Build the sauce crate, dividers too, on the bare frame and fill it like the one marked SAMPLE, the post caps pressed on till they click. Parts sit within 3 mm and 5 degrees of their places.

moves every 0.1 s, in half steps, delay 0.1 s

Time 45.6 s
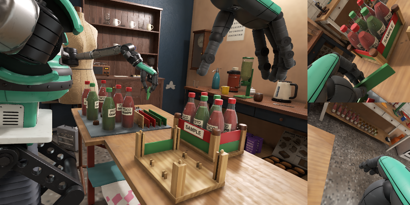C512 R537503339500600500599500511096t515488623i521606624m504606625r487607622l472604602e452474279 L501535490507600504402506517001t515462625i523445625m506446626r490457556l478458551e395506521

L539494392501526499500
L540494391501526499500e581518487
L541494392501526499500e584514481
L540498394500526500500e586516474
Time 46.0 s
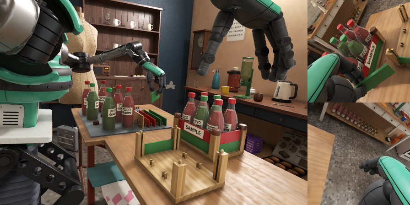C512 R536503339500600500599500511096t515488623i521606624m504606625r487607622l472604602e452474279 L509535468507600504406506535001t515462625i523445625m506446626r490457556l478458551e412510518

L540498394500526500500e586514469
L539498392501526499500e586510463
L540498394501526499500e583506457
L540500391500526497500e582504450
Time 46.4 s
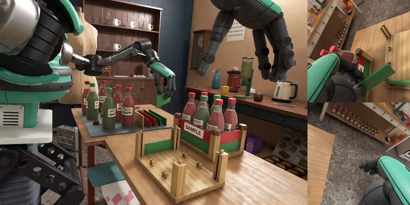C512 R537503339500600500599500511096t515488623i521606624m504606625r487607622l472604602e452474279 L518535446508600504414505551001t515462625i523445625m506446626r490457556l478458551e430513510

L540498391500526497500
L539500392501526499500
L540498394501526499500
L540498394500526500500
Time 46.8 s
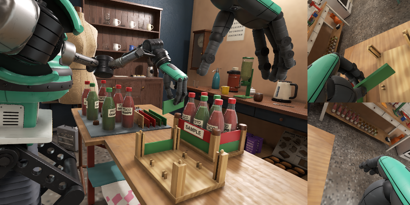C512 R537503339500600500599500511096t515488623i521606624m504606625r487607622l472604602e452474279 L526535423509600503426504567001t515462625i523445625m506446626r490457556l478458551e446513497

L540500394499526499500
L541500392500526497500
L540500394500526497500
L538502395501526499500e551476411
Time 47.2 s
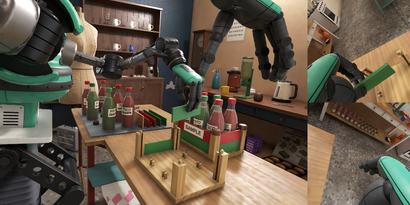C512 R537503339500600500599500511096t515488623i521606624m504606625r487607622l472604602e452474279 L534535401509600502440504580001t515462625i523445625m506446626r490457556l478458551e458511479

L535516403501524499500e541466421
L529534417499520499500e530460436
L521550444499514499500e518470458
L515558469499508499500t500488496e509484475
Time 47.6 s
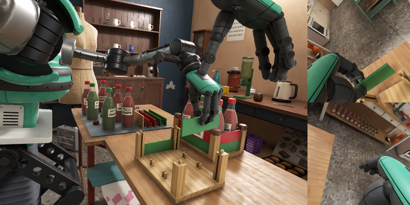C512 R537503339500600500599500511096t515488623i521606624m504606625r487607622l472604602e452474279 L539543385509600502451502587001t515462625i523445625m506446626r490457556l478458551e465503465

L507558487e503496489
L503546497e499504499
L499528501
hold
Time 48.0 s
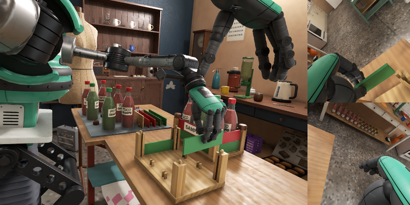C512 R537503339500600500599500511096t515488623i521606624m504606625r487607622l472604602e452474279 L540551384509600502451503587001t515462625i523446625m506446626r490457556l478458551e465504463

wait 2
L500500500
hold
L500502500501502499500
L500502500503504497500
L499504499504506496500
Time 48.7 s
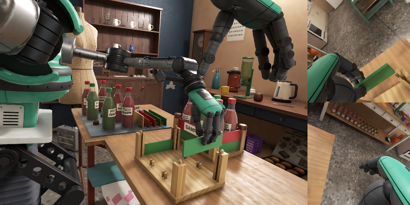C512 R537503339500600500599500511096t515488623i521606624m504606625r487607622l472604602e452474279 L540551384510599502452503588001t515462625i523446625m506446626r490457556l478458551e465504463

L499506499504506496500
L499510499
L500512500
L500512500
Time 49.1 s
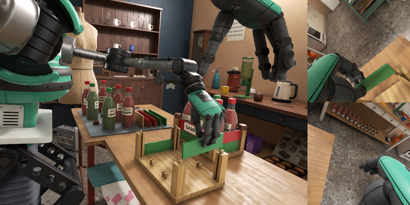C512 R537503339500600500599500511096t515488623i521606624m504606625r487607622l472604602e452474279 L540553384512599504455502589001t515462625i523446625m506446626r490457556l478458551e465505463

L500512500
L499512501
L499512501
L500510500
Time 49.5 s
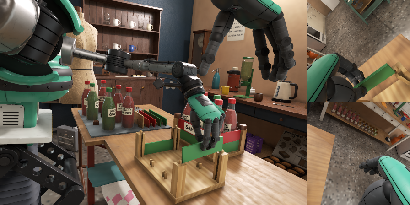C512 R537503339500600500599500511096t515488623i521606624m504606625r487607622l472604602e452474279 L540556384512599504455502589001t515462625i523446625m506446626r490457556l478458551e465506463

L500508500
L499506499
L499506499499500501500
L500506500497500503500
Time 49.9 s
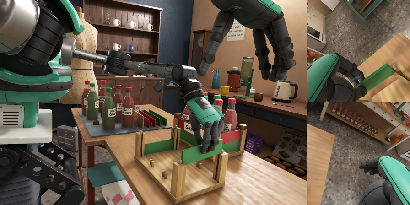C512 R537503339500600500599500511096t515488623i521606624m504606625r487607622l472604602e452474279 L540557384512599504455502589001t515462625i523446625m506446626r490457556l478458551e465507463

L501508501497500506500
L501510501497500506500
L501510501497500506500
L503512503496500507500
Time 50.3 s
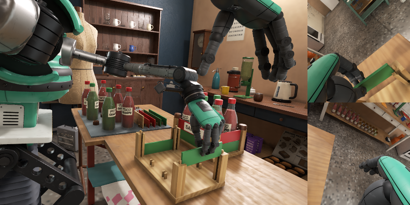C512 R537503339500600500599500511096t515488623i521606624m504606625r487607622l472604602e452474279 L540559384509600502455502589001t515462625i523446625m506446626r490457556l478458551e465509461

L503512503496500507500
L501508501
hold
hold
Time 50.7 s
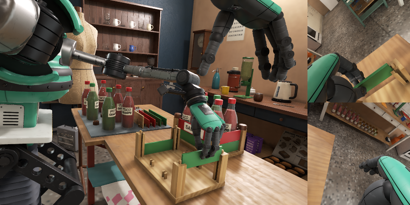C512 R537503339500600500599500511096t515488623i521606624m504606625r487607622l472604602e452474279 L540561385505600499455503589001t515462625i523446625m506446626r490457556l478458551e465510460

hold
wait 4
L500518500
L500536500
L499550501499502501500
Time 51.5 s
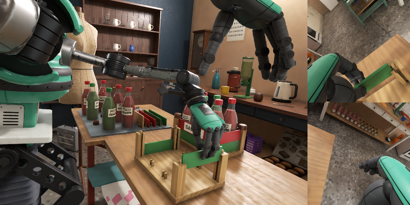C512 R536503339500600500599500511096t515488623i521606624m504606625r487607622l472604602e452474279 L540564385505600500455503589001t515462625i523445625m506446626r490457556l478458551e464512459

L499552501
L499552501
L500548500
L500536500
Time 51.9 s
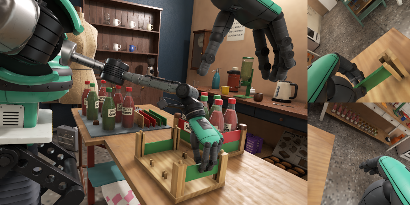C512 R537503339500600500599500511096t515488623i521606624m504606625r487607622l472604602e452474279 L540574385504600499455503589001t515462625i523445625m506446626r490457556l478458551e463517457

L500522500t500490497i499504499m500505498e499504496
Lt500497499i500501500m500502499
Lt500501500i500499500m500499500
L499500501499500501500t500501500m500499500
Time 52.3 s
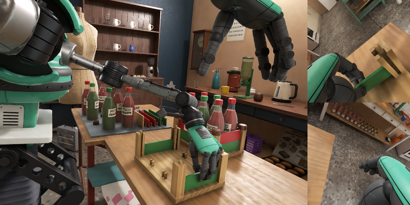C512 R537503339500600500599500511096t515488623i521606624m504606625r487607622l472604602e452474279 L541578385505600499455503589003t515463625i524445626m506446626r490457556l478458551e463518456

Lt500502500i500498500m500498500
Lt500502500i500497500m500497500
L500498500t500505500i500495500m500493500r500501501l500501501
Lt500503500m500495500r500501502l500500503
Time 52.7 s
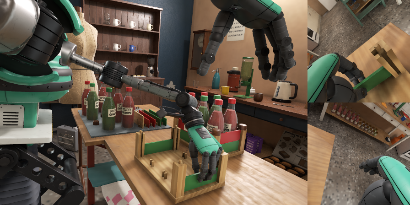C512 R537503339500600500599500511096t515488623i521606624m504606625r487607622l472604602e452474279 L540579385504600498455503589008t515465625i524442625m506443626r490457556l478458551e463518456

Li500498500m500497499r500502506l500501504
Lr500501504l501502506
Lr501503504
Lr500502503l501500502
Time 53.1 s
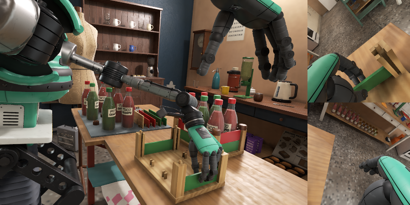C512 R537503339500600500599500511096t515488623i521606624m504606625r487607622l472604602e452474279 L540578385504600498455503589014t515468625i524439625m506439625r490459561l478460556e463518456

Lr500501503l501500502
hold
hold
L500476500r500499501
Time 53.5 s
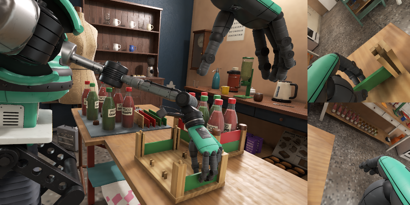C512 R537503339500600500599500511096t515488623i521606624m504606625r487607622l472604602e452474279 L540578385504600498455503589014t515468625i524439625m506439625r490461564l479460559e463518456

L498452504r500499501
L492436521500494500500r500499501
L485436542500488500500m500501500
L474450571500480500500r500500501e482470597
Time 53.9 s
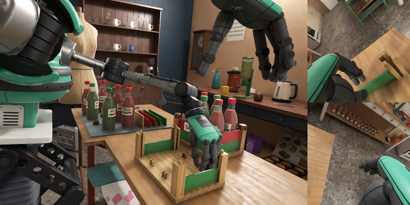C512 R537503339500600500599500511096t515488623i521606624m504606625r487607622l472604602e452474279 L538566390505600499450504587014t515468625i524439625m506439625r490460565l479460559e463513465

L465468594500474500500e467474611
L460480606500470500500e454480612
L459484608499468501500e447482605
L459486608499468501500
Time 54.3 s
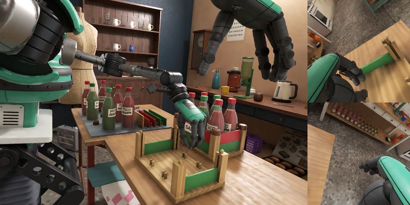C512 R537503339500600500599500511096t515488623i521606624m504606625r487607622l472604602e452474279 L532562409506600499435505576014t515468625i524439625m506439625r490460566l479460559e454509487

L460486609500470503500
L460484609500470503500
L461484608501470501500
L463486609501470501500
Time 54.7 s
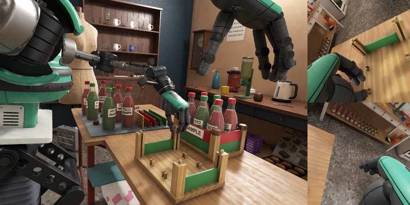C512 R537503339500600500599500511096t515488623i521606624m504606625r487607622l472604602e452474279 L523558434506600500419505558014t515468625i524439625m506439625r490460566l479460559e440506504

L464486611500468500500e423484556
L468488612499468501500e422482549
L471490612500468503500e424484542
L475490614501470501500e427486533
